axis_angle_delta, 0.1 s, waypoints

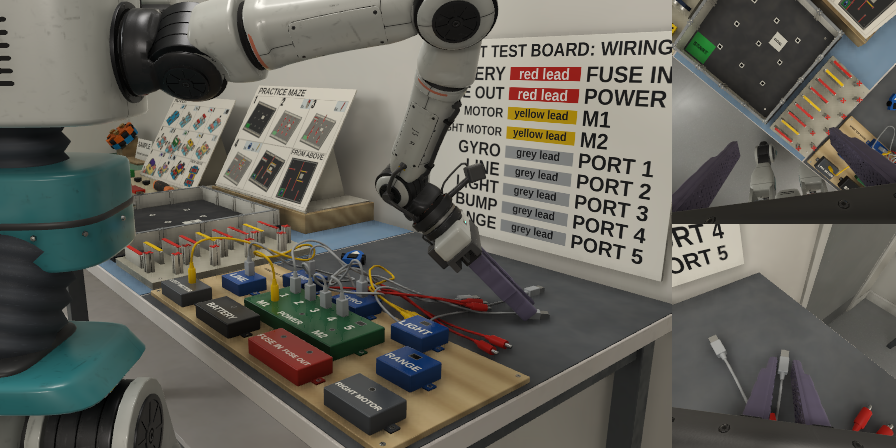R 155 -685 18, -10 -71 -70, -99 13 0, 21. L 439 -43 330, 0 0 -100, 0 -100 0, 128. Base. Camera -709 -447 364, 97 4 -25, 4 -100 0

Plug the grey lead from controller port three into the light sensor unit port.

right position: 0.0 0.0 0.0; rotation: 0.16 -0.11 0.98 0.5; gripper: 0.2
left position: 0.0 0.1 0.0
base: 0.0 0.0 0.0
